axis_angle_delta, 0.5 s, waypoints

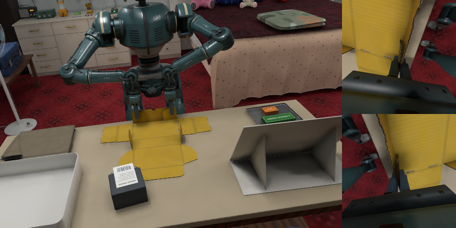R 350 -104 846, 12 -2 -99, 99 -4 12, 8. L 358 74 845, 13 0 -99, -99 4 -13, 6. Base. Camera 1644 -44 1593, -86 8 -51, 13 99 -8

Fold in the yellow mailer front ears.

right position: 0.6 -0.5 0.2; rotation: 0.71 0.09 0.69 0.7; gripper: 3.4
left position: 0.3 0.2 0.1; rotation: -0.03 -0.01 -1.00 0.5; gripper: 3.4
base: 0.0 0.0 0.0
